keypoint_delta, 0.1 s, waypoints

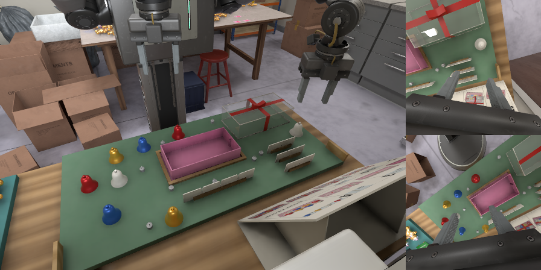R -105 248 542, -1 100 1, 100 0 6, 65. L 307 340 548, 0 100 0, 99 0 -10, 57. Base. Camera 540, 0 66 75, 100 0 0

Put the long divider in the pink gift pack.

R530540471540500510460500486 L490520490458500494542500506 B499500500
